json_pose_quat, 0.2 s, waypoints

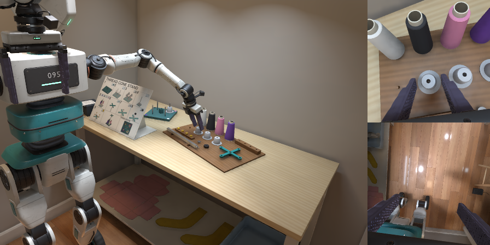R 410 -162 458, 0 0 -100, 0 -100 0, 128. L 313 751 54, 10 40 -91, 97 -25 0, 54. Base. Camera 1166 -471 701, -57 72 -39, 77 64 6
{"right": {"position": [0.410, -0.162, 0.458], "rotation": [0.001, -1.000, 0.001, 0.000], "gripper": 0.128}, "left": {"position": [0.313, 0.751, 0.054], "rotation": [0.131, -0.771, -0.600, -0.168], "gripper": 0.054}, "base": [0.000, 0.000, 0.000]}

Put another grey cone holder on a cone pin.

{"left": {"position": [0.313, 0.752, 0.049]}}
